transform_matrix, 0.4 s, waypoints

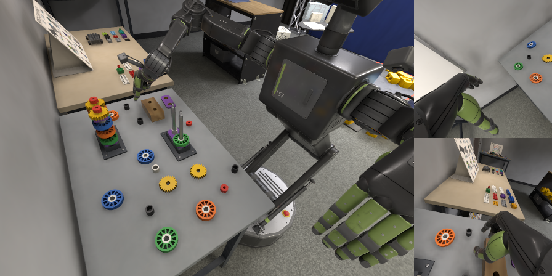R 522 -422 95, 39 -9 -92, -22 -97 0, 23, tips 15 20 124, 15 73 125, 6 43 74, -10 40 66, -21 39 60. L 417 325 309, 0 0 -100, -100 0 0, 96, tips 15 12 123, 21 -106 124, 4 -106 125, -13 -107 122, -28 -104 102. Base. Camera 669 310 565, -42 -57 -71, -84 53 7
right matrix: 0.894 -0.223 0.389 0.522 -0.205 -0.975 -0.087 -0.422 0.398 -0.002 -0.917 0.095; gripper: 0.023; thumb: 0.015 0.020 0.124; index: 0.015 0.073 0.125; middle: 0.006 0.043 0.074; ring: -0.010 0.040 0.066; little: -0.021 0.039 0.060
left matrix: -0.001 -1.000 -0.003 0.417 -1.000 0.001 -0.003 0.325 0.003 0.003 -1.000 0.309; gripper: 0.096; thumb: 0.015 0.012 0.123; index: 0.021 -0.106 0.124; middle: 0.004 -0.106 0.125; ring: -0.013 -0.107 0.122; little: -0.028 -0.104 0.102
base: 0.000 0.000 0.000

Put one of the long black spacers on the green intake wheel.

right matrix: 0.903 -0.158 0.401 0.544 -0.144 -0.987 -0.066 -0.466 0.406 0.002 -0.914 0.054; index: 0.015 0.074 0.125; middle: 0.006 0.044 0.074; little: -0.021 0.039 0.059
left matrix: -0.001 -1.000 -0.004 0.417 -1.000 0.001 -0.003 0.325 0.003 0.004 -1.000 0.309
